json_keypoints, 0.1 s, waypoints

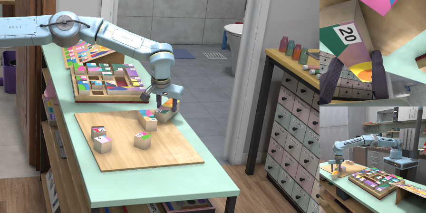R 798 63 49, 10 22 -97, -91 41 0, 46. Base. Camera 678 -1659 763, 6 92 -39, 99 -3 10
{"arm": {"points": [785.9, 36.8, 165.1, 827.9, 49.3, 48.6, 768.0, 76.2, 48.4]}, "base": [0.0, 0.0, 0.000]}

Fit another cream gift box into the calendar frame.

{"arm": {"points": [786.1, 37.0, 163.5, 826.2, 51.1, 47.3, 771.1, 75.7, 46.9]}, "base": [-0.2, 0.4, 0.000]}
